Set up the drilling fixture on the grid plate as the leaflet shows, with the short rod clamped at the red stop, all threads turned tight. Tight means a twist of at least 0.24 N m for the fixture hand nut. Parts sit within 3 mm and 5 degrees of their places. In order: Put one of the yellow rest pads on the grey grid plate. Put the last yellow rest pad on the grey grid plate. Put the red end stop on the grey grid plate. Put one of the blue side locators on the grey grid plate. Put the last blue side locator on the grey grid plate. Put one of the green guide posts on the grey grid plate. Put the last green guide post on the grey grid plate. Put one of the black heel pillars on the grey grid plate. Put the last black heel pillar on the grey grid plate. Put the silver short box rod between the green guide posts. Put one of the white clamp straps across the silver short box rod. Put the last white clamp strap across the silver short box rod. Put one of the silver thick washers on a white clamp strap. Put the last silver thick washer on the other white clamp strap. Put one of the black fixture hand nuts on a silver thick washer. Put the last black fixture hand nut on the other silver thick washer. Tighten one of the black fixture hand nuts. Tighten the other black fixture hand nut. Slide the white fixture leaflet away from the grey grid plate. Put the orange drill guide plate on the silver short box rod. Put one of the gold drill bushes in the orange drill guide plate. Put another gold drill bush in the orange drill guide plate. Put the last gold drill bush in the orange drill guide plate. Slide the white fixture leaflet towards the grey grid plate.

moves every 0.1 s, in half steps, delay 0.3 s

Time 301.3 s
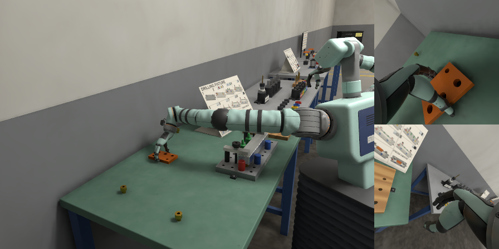C521 R677590635500600501466499594041t513513604i520566605m505566605e756563594 L465643534500600500553500585074t512506604i520419605m506418605e532589503

Lt502458498i499522500m499521497
Lt502458496i499523499m500523496
L503492499
L504488500
L518472505502502501500
L532456512502506501500
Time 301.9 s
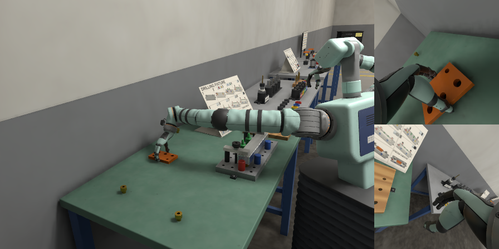C521 R677590635500600501466499594041t513513604i520566605m505566605e756563594 L465643534500600500553500585068t513501606i520421605m505420605e532589503

L552444521500518500500
L570440530500528500500
L573442533500530500500
L567452532498528499500
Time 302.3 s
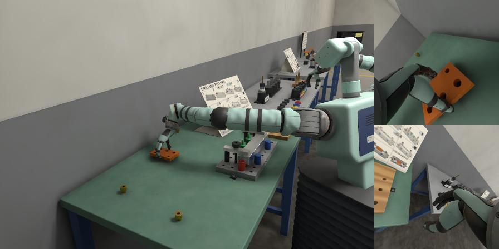C521 R677590635500600501466499594041t513513604i520566605m505566605e756563594 L468638536500600500555500584068t513501606i520421605m506421605e531585499

L552472525499520497500
L536490517501512498500
L520498508
hold
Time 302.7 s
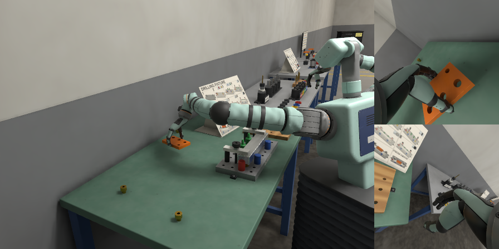C521 R677590635500600501466499594041t513513604i520566605m505566605e756563594 L483627543499600500571501570068t513501606i520421605m506421605e531578491

hold
hold
B499501500
B495505500
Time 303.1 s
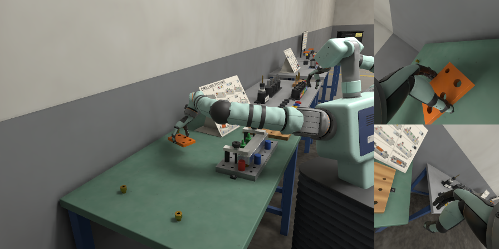C521 R677590635500600501466499594041t513513604i520566605m505566605e756563594 L488627546500600500575500566068t513501606i520421605m506421605e531577490

B488512501
B479521503
B470529505
B464536506
